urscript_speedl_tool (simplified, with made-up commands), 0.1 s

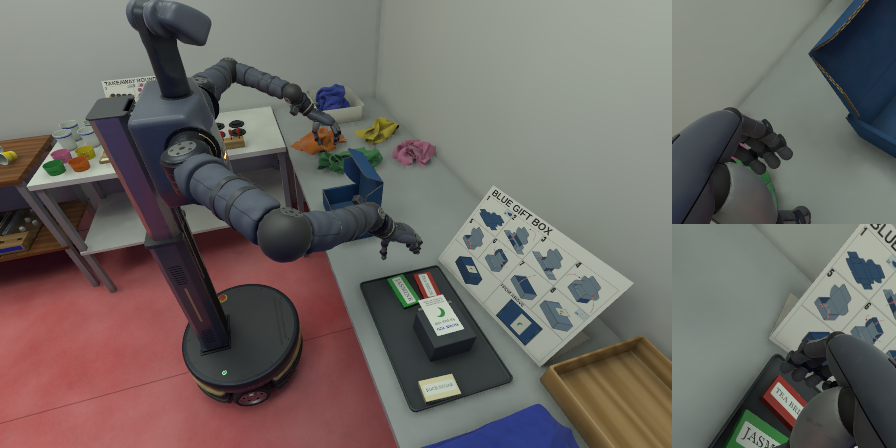R 172 731 707, 4 100 4, 91 -5 42, 74, tips 15 2 124, 21 91 126, 4 91 125, -13 92 121, -27 90 109. L -46 647 1234, 10 99 -2, -99 10 8, 45, tips 15 -17 124, 21 -77 126, 4 -77 126, -12 -78 122, -27 -80 109. Base. Camera 867, -1 66 75, 100 2 0

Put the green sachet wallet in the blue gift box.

right: speedl(in_tool([-0.161, 0.011, 0.138, 0.19, -0.04, 0.26]), a=5)
right: rq_move(58)
right: set_thumb([0.000, 0.000, 0.000])
right: set_index([0.000, 0.000, 0.000])
right: set_middle([0.000, 0.000, 0.000])
right: set_ring([0.000, 0.000, 0.000])
right: set_little([0.000, 0.000, 0.000])
left: speedl(in_tool([0.000, 0.000, 0.000, 0.00, 0.00, 0.00]), a=5)
left: rq_move(134)
left: set_thumb([0.000, 0.000, 0.000])
left: set_index([0.000, 0.000, 0.000])
left: set_middle([0.000, 0.000, 0.000])
left: set_ring([0.000, 0.000, 0.000])
left: set_little([0.000, 0.000, 0.000])
set_base([0.000, 0.000, 0.00])
